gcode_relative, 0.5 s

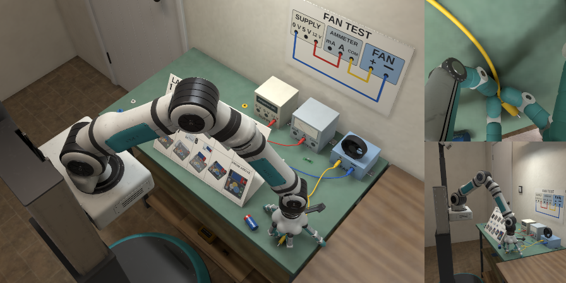R 401 -426 801, 0 0 -100, -99 -11 0, 8, tips 0 -9 131, 106 -34 135, 9 9 133, -9 9 133, -107 -35 135. Base. Camera -138 -749 2051, 40 48 -78, 71 -70 -6

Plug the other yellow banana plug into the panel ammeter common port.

G91 G1 X0.1 Y0.5 Z34.2 A0.0 B0.0 C0.0 S0.0
M100 (thumb) 0.0 1.3 -0.3
M100 (index) -5.6 1.7 3.4
M100 (middle) -0.5 -1.1 -0.3
M100 (little) 1.1 0.3 0.9
